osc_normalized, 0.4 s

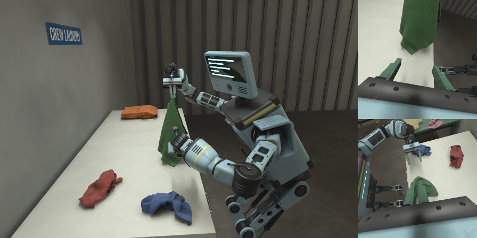R 502 -126 1198, 2 71 -71, 100 -2 0, 7. L 491 127 966, -2 -82 -58, -100 2 0, 80. Base. Camera 571 1252 1489, -7 -95 -29, -100 8 -2

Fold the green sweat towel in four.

[0.000, 0.000, 0.000, 0.000, 0.000, 0.000, 0.90, 0.000, 0.000, 0.000, 0.000, 0.000, 0.000, -0.46, 0.000, 0.000, 0.000]
